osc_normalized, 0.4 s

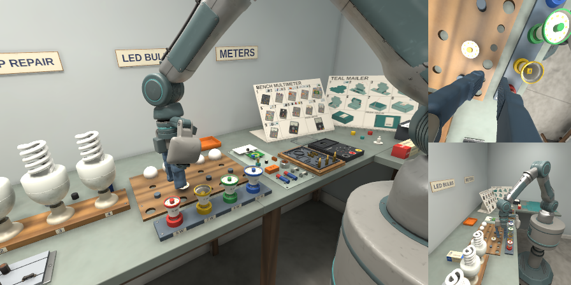R 436 365 81, -10 0 -100, -99 -10 9, 31. Base. Camera -42 502 385, 82 -43 -37, -48 -87 -6

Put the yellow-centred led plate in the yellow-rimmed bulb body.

[0.335, -0.200, -0.188, 0.007, -0.115, 0.114, 0.31, 0.000, 0.000, 0.000]
